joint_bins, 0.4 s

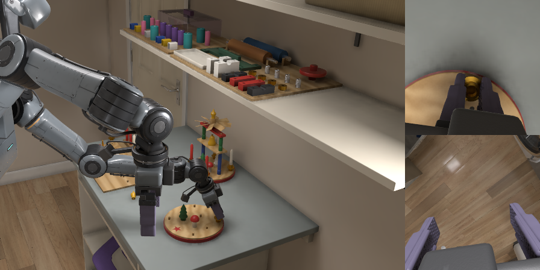R joints 141 -7 133 76 74 57 -147, 540 -374 503, 0 0 -100, 0 -100 0, 94. L joints 41 4 3 47 1 -63 0, 734 309 57, 43 6 -90, 9 -100 -2, 20. Torso joints 608. Base. Camera 617 -1176 1043, 3 91 -41, 100 -1 4

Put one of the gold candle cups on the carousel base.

128 128 128 128 128 128 128 255 128 128 128 130 128 127 128 94 128 128 128 128
